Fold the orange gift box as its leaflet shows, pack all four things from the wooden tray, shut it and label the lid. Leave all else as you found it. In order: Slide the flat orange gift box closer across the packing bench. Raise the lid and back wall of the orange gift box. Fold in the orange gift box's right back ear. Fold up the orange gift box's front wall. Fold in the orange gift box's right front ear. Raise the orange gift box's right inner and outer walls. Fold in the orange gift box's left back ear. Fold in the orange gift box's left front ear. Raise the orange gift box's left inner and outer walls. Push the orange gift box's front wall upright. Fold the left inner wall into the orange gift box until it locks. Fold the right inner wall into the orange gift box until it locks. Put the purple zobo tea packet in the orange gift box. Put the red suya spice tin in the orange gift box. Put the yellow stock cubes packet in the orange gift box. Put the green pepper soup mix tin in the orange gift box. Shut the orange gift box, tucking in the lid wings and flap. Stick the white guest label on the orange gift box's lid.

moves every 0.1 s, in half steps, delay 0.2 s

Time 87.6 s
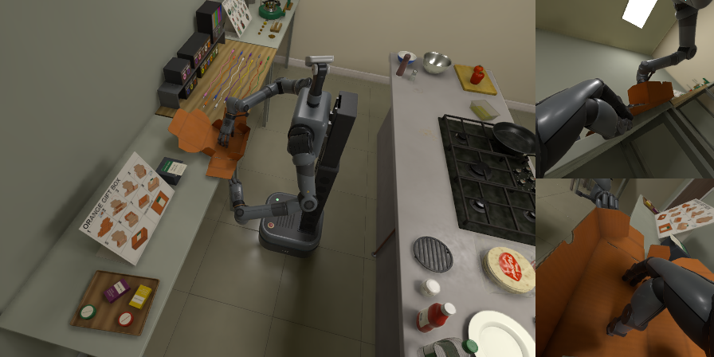C552 R460822576498600500463499407082t516498624i528596625m506596624r483597621e537774655 L475830505474538589511593464000t516460623i524449625m506450625r487449621e567804458

L493434511493516498500
L495420522483520496500
L496412535476522497500e475468445
L497412555471524496500
L500420574468526496500m500499500
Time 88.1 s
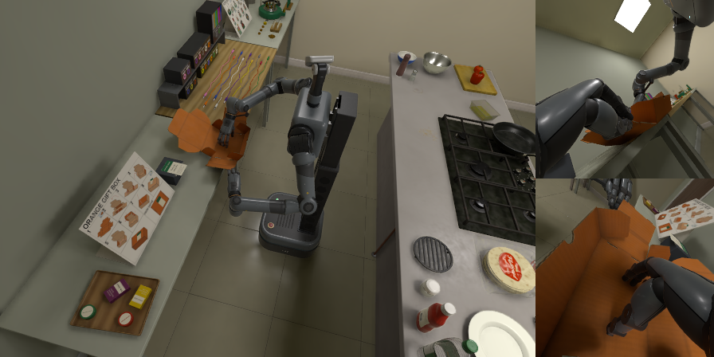C552 R460822576498600500463499407082t516498624i528596625m506596624r483597621e537774655 L474813508487546588506589454000t516460623i524449625m506451624r487449621e565801452

L503434587467522499500
L504450594467518502500
L505468595469512500500
L507484591470504502500
L509498582473500502500e433470483
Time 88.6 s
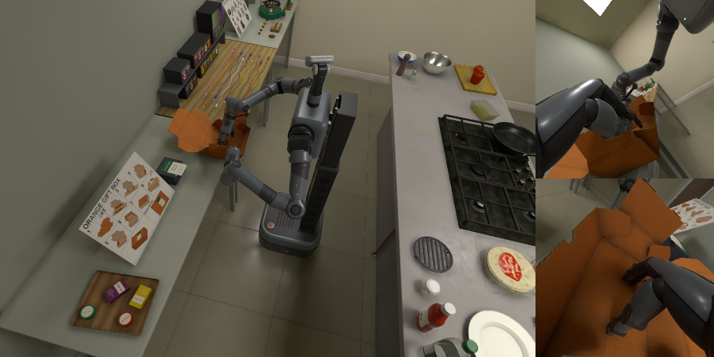C552 R460822576498600500463499407082t517498624i528596625m506596624r483597621e537774655 L476796528505571570495570429000t516460623i524449625m506450624r487449621e549792439

L508506569477498501500
L502506540487498500500
L499502514496500501500
hold
hold
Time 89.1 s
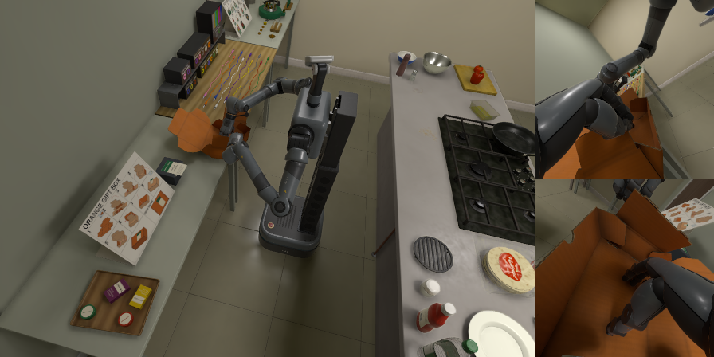C552 R460822576498600500463499407082t517498624i528596625m506596624r483597621e537774655 L478795545504584555494555416000t516460623i524449625m506451624r487449621e532785436

hold
L498504501
L497504503
L495504504
hold
hold
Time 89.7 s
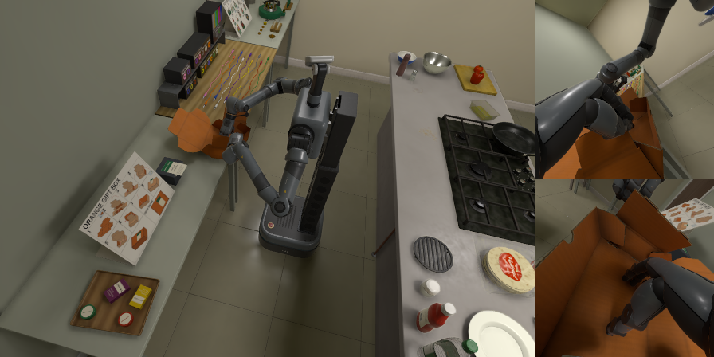C552 R460822576498600500463499407082t517498624i528596625m506596624r483597621e537774655 L478796545504584555494555417000t516460623i524449625m506450624r487449621e532786436

hold
Rt500498500i500501500m500502501r500501500 L497502490504498499500t501500500i500499500m500497501r500498500
Rt500494499i500505500m500505501r500505500 L495502475507498499500t501509501i501490501m500492501r499488501
Rt500490498i501508499m500509501r499507500 L493502464510498499500t500520501i502482501m500482501r498478501
Rt500490498i501508499m500511501r499507500 L492500457514498498500t500521500i502480500m500479501r498483500
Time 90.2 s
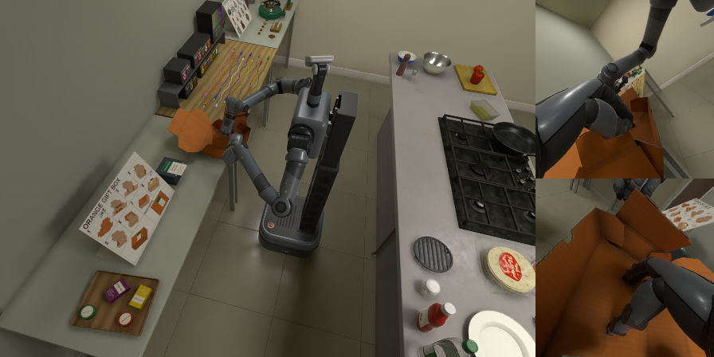C552 R460822576498600500463499407082t517498624i528597625m506596624r483597621e537774655 L478796543504582557495557418000t517461623i524448625m506449624r487447621e533786436

Rt501492498m500511501r499506500 L491502452514498498500i501485499m500483500
R503516500t501497499m500512500 L490502451514498498500i501491499m500487499r499493499
R502504499m500510500r500501500 L490506451514498498500t500503500m500488499
R502488499508500494500m500508500 L491512452512498498500m500490499
R509458498519500489500 L492518457508500501500i500499500
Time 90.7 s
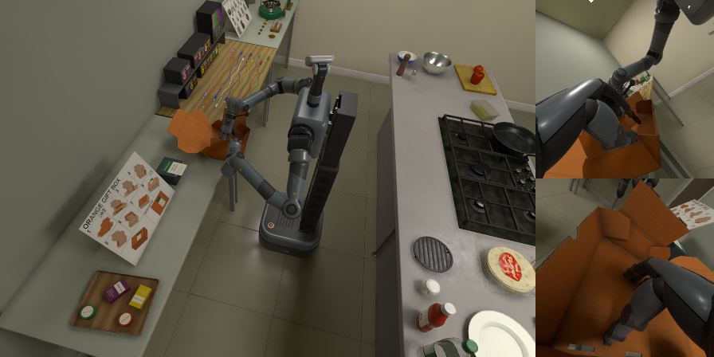C552 R460822576498600499463498407096t517487622i529606623m506607624r482607621e537774655 L476795531503574567497567426042t517482623i526425625m506424624r485425621e544789436

R520430496531502487500m500498500 L495522460506500500500e515502503
R527426495537508485500m500495500 L495528457504500499500m500503501e514500501
R530434495534514484500 L494532453504500499500m500506501e513502502
R535456494524530485500 L494532455504500499500m500506501
R539478493515546487500 L493528461503500500500
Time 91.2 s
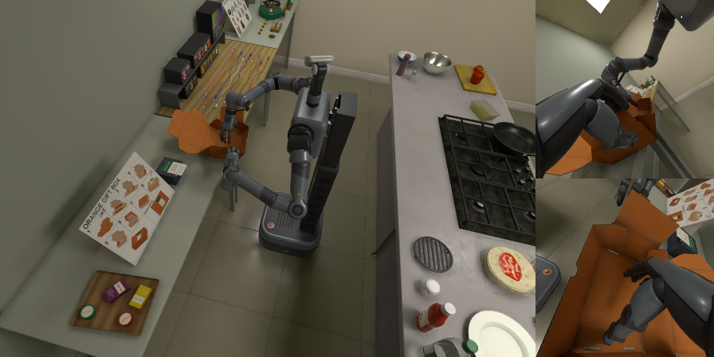C552 R465808576510597521460524411096t517487621i529606623m506609624r482607621e529766654 L474801519502569572498572431047t517484623i526423625m506418624r485423621e551791437

R542492491509560489500 L493522467503500500500
R543498489508568491500 L491518474
R541502486506570492500 L485512479500498500500
R535506483506568495500 L479510481
R530520485503560503500 L474506485500496500500
